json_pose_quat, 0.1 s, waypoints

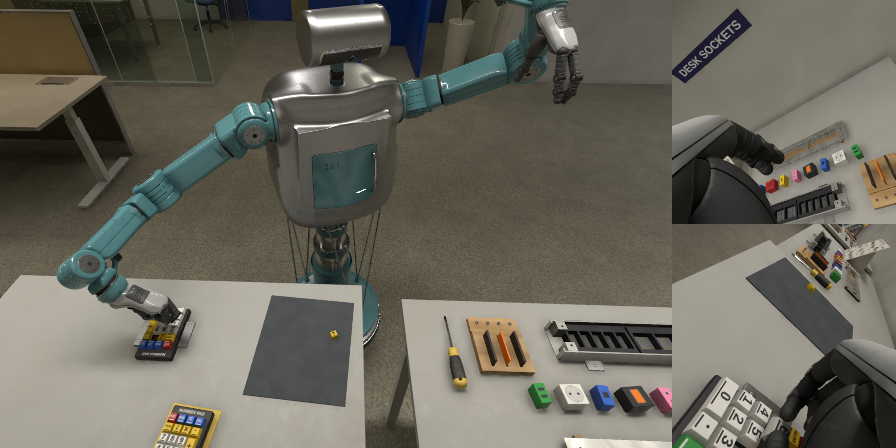R 348 -561 53, 1 0 -100, 47 88 1, 4, tips 18 33 106, 18 59 108, 6 44 65. L 397 320 530, 0 0 -100, -100 0 0, 96, tips 15 12 123, 21 -106 124, 4 -106 125. Base. Camera 939 -332 819, -69 26 -68, 35 94 0
{"right": {"position": [0.348, -0.561, 0.053], "rotation": [0.006, 0.241, 0.971, 0.001], "gripper": 0.004, "thumb": [0.018, 0.033, 0.106], "index": [0.018, 0.059, 0.108], "middle": [0.006, 0.044, 0.065]}, "left": {"position": [0.397, 0.320, 0.530], "rotation": [0.002, 0.708, -0.707, 0.000], "gripper": 0.096, "thumb": [0.015, 0.012, 0.123], "index": [0.021, -0.106, 0.124], "middle": [0.004, -0.106, 0.125]}, "base": [0.000, 0.000, 0.000]}

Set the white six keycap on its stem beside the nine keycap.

{"right": {"position": [0.335, -0.573, 0.047], "rotation": [0.001, 0.201, 0.980, -0.004], "gripper": 0.000, "thumb": [0.018, 0.036, 0.104], "index": [0.018, 0.056, 0.106]}, "left": {"position": [0.397, 0.320, 0.529], "rotation": [0.000, 0.708, -0.707, 0.000]}}
